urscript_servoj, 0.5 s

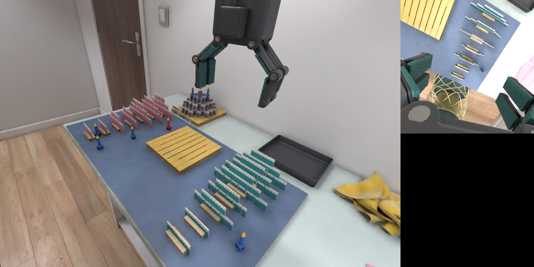R joints 165 0 21 106 -6 -60 23, 634 -39 1106, 0 0 -100, 0 -100 0, 112. Torso joints 505. Camera 322 -182 1229, 70 47 -53, 58 -81 6
servoj([2.8850, -0.0050, 0.3657, 1.8575, -0.0978, -1.0433, 0.4046])
rq_move(0)
set_torso([0.505])

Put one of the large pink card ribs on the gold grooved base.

servoj([2.8837, -0.0091, 0.3679, 1.8550, -0.0964, -1.0441, 0.4069])
